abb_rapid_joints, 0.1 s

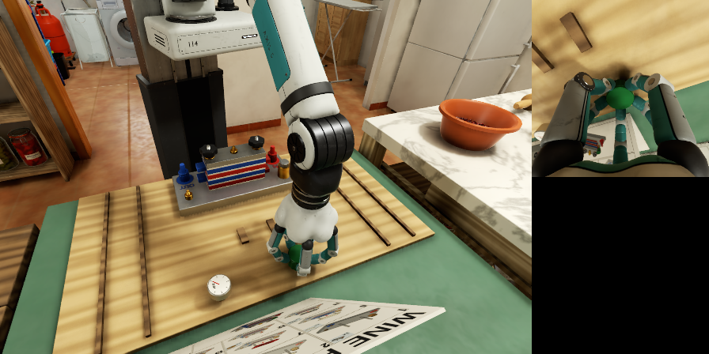R joints 11 67 67 0 46 -8, 709 -120 39, 0 0 -100, 100 -5 0, 37, tips 0 -26 146, 24 -8 146, 16 21 146, -15 22 146, -26 -8 146. Torso joints 754. Base. Camera 914 -370 481, -61 48 -63, 60 80 3
MoveAbsJ [10.6,66.9,67.0,0.0,46.2,-7.5], vmax, fine, tool0;
g_MoveTo 37.1;
Set_thumb [0.0,-26.0,146.0];
Set_index [24.4,-8.5,145.8];
Set_middle [15.5,21.3,145.8];
Set_ring [-15.5,22.4,146.4];
Set_little [-26.2,-8.2,145.9];
Set_torso [754.3];
Set_base [0.0,0.0,0.0];

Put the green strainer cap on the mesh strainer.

MoveAbsJ [10.6,66.4,67.2,0.0,46.4,-7.5], vmax, fine, tool0;
g_MoveTo 22.3;
Set_thumb [0.0,-5.4,134.6];
Set_index [-2.6,0.8,129.5];
Set_middle [-1.2,-1.1,129.4];
Set_ring [2.2,-2.9,128.3];
Set_little [1.8,1.3,128.9];
